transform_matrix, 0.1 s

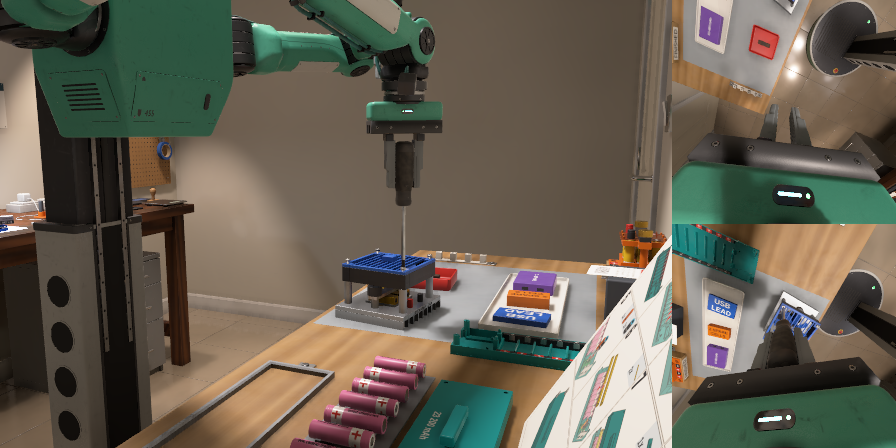R 574 12 239, -1 2 -100, -85 -53 0, 29. L 415 341 441, 0 -1 -100, -96 -27 0, 18. Base. Camera 877 -852 309, -43 89 -15, 90 44 -1
right matrix: 0.533 -0.846 -0.009 0.574 -0.846 -0.533 0.021 0.012 -0.022 -0.004 -1.000 0.239; gripper: 0.029
left matrix: 0.272 -0.962 -0.002 0.415 -0.962 -0.272 -0.009 0.341 0.008 0.004 -1.000 0.441; gripper: 0.018
base: 0.000 0.000 0.000

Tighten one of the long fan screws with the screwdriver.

right matrix: 0.052 -0.999 -0.006 0.575 -0.999 -0.052 0.000 0.010 -0.001 0.006 -1.000 0.238; gripper: 0.000
left matrix: 0.272 -0.962 -0.002 0.415 -0.962 -0.272 -0.009 0.341 0.008 0.004 -1.000 0.442
